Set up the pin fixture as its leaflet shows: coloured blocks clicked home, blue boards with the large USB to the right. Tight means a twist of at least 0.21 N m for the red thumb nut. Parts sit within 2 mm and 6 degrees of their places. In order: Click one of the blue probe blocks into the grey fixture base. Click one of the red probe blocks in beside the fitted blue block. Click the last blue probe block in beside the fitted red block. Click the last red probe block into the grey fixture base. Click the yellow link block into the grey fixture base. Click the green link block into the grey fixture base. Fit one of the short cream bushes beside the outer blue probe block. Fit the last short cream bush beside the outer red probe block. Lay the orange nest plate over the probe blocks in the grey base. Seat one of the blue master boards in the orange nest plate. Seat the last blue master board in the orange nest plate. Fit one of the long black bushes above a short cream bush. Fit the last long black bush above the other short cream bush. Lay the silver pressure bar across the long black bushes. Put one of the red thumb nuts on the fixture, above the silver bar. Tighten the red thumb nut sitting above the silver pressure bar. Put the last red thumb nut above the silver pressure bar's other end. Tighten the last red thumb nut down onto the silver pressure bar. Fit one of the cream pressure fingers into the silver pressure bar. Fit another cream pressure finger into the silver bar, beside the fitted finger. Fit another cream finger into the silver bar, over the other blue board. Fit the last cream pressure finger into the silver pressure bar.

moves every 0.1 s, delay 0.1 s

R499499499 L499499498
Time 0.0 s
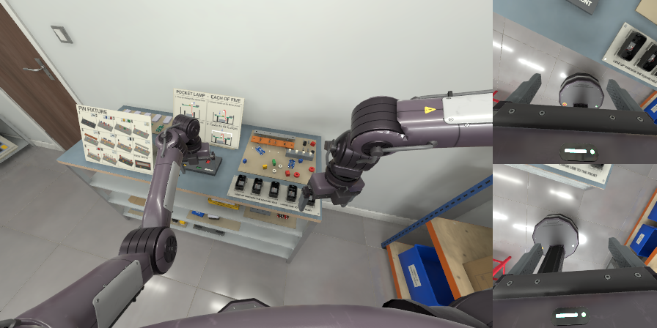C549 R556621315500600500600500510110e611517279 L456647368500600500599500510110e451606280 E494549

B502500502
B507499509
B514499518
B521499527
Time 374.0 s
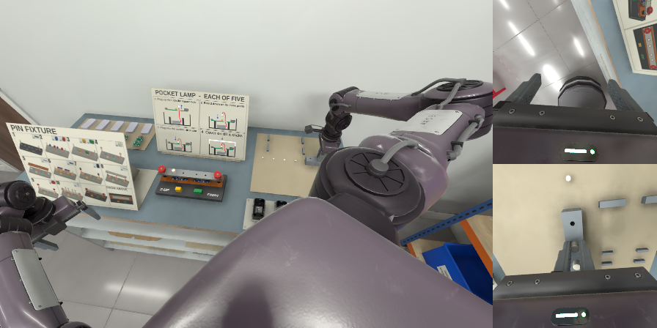C552 R583661383500600500513500599012e596552320 L373647299500600500565500576110e430605232 E451552

hold
R500490499
R500479499
R500469498
R497464497
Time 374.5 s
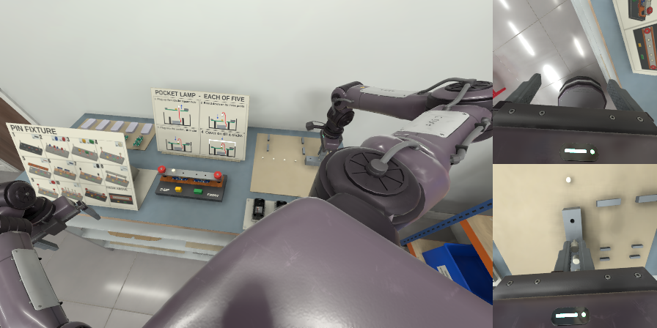C552 R583653383500600500514500599012e598551317 L373647299500600500565500576110e430605232 E451552

R481468495
R463476492e496489504
R452485491e491485512
R448492489
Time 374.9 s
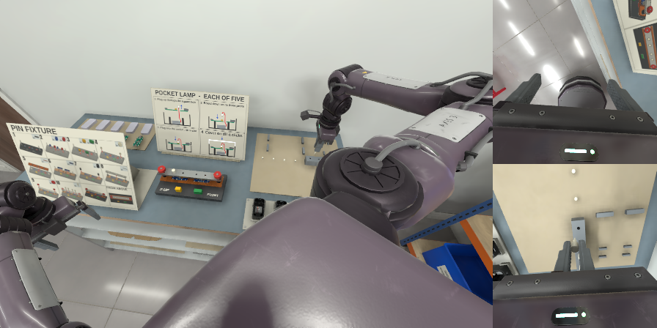C552 R572642381500600500514500599012e599549316 L373647299500600500565500576110e429605232 E451552

R447494490
R448495490
R449496489
R449495489
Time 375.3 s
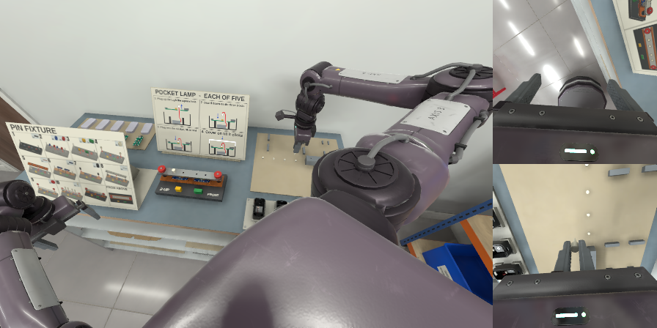C552 R547640376500600500514500599012e593548324 L374646299500600500565500576110e430605232 E451552

R448495490
R448496490500499500500
R449496489
R449496489
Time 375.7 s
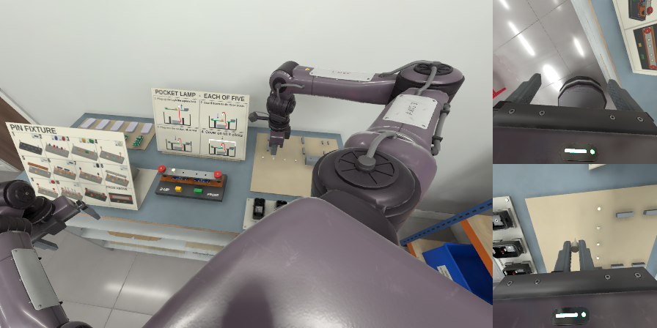C552 R527638373500600500513500599012e587550331 L374646299500600500565500576110e430605232 E451552

R448496489e466506525
R448495490e463504524
R448495490e459504522
R449496489e457502520
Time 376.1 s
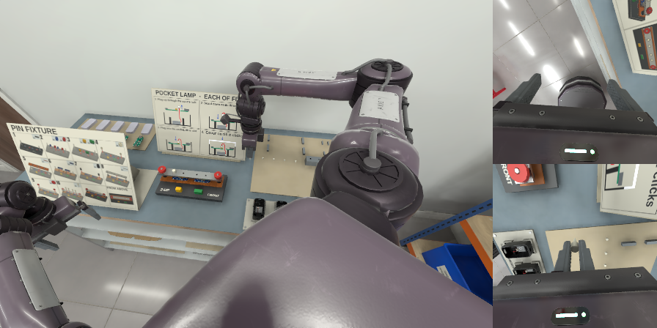C552 R501637368500600500513500599012e568554344 L374647299500600500565500576110e430605232 E451552

R448495489e454495518
R448495489e452489515
R449495489e450484511
R449495489e447482507
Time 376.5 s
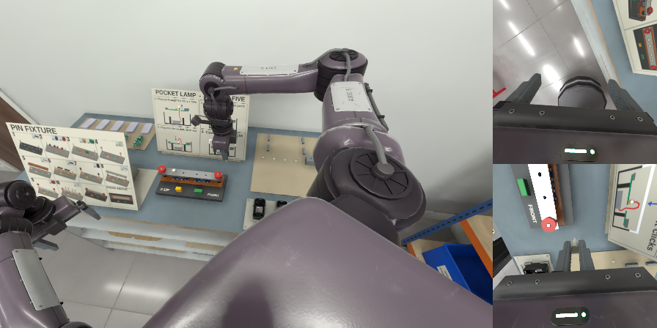C552 R481636365500600500513500599012e553551349 L374647299500600500565500576110e431605232 E451552

R448496490e446481503
R449496490e445482498
R450497490e447487494
R452500490e448490490
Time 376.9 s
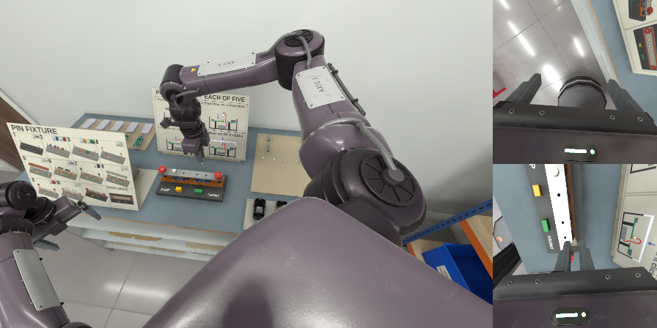C552 R456635361500600500513500599012e525542350 L374647299500600500565500576110e431605232 E451552

R460505491e452496488
R469509493
R483513495
R495514497
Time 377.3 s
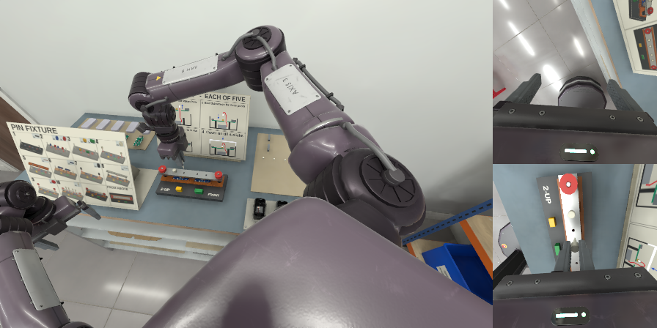C552 R442639358501600500513500599012e511542346 L375647299500600500565500576110e432605232 E451552

R500509499
hold
hold
hold
hold
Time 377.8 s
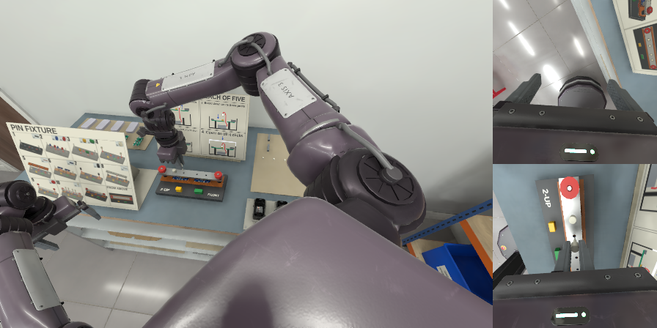C552 R442641358500600500513500599012e510544346 L374647299500600500565500576110e431605232 E451552

hold
R502499499
hold
hold
hold
